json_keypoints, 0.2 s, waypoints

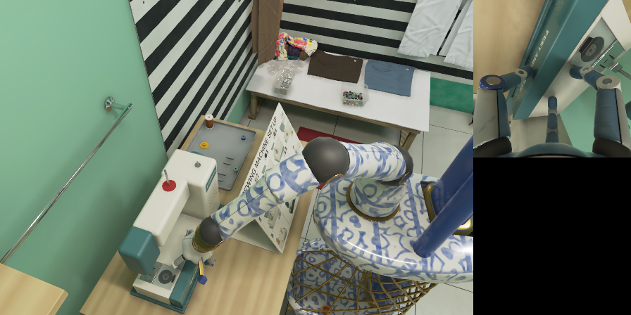R 601 221 87, 38 -9 -92, 90 -18 39, 66, tips 0 -43 147, 35 20 146, -34 21 146. Base. Camera 391 650 1102, 9 -63 -77, -99 -13 -1
{"arm": {"points": [555.1, 231.8, 197.3, 561.9, 228.4, 70.0, 639.6, 213.0, 103.7], "thumb": [0.0, -42.8, 146.8], "index": [34.7, 19.9, 146.2], "middle": [-34.4, 20.9, 146.1]}, "base": [0.0, 0.0, 0.000]}

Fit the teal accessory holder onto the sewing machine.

{"arm": {"points": [551.2, 234.6, 202.7, 556.2, 231.8, 75.2, 634.8, 216.5, 108.0], "thumb": [0.0, -40.8, 146.8], "index": [35.2, 20.0, 146.2], "middle": [-35.3, 20.9, 147.1]}, "base": [0.2, 0.0, 0.000]}
